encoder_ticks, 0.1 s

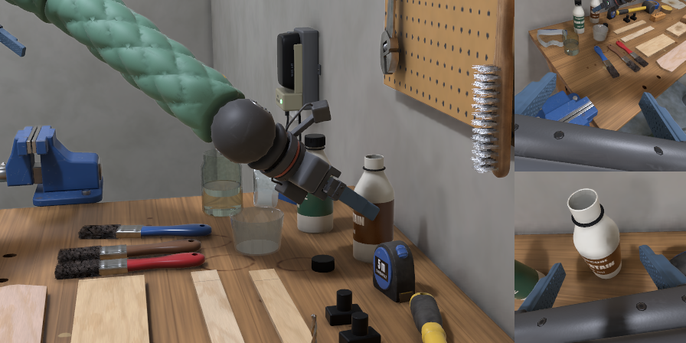R joints 121 -11 122 112 138 42 -100, 757 -695 96, 66 -46 -59, -57 -82 0, 98. L joints 69 35 -42 107 -72 70 -31, 742 17 280, 0 -89 -46, -99 6 -10, 110. Torso joints 550. Camera -315 -1192 454, 82 51 -26, 52 -86 -2
3421,1925,3433,3319,3614,2526,915,98,2833,2447,1566,3262,1229,2847,1694,110,550

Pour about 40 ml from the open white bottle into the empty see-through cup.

3394,1942,3436,3282,3626,2516,918,96,2833,2448,1566,3263,1230,2848,1695,110,550
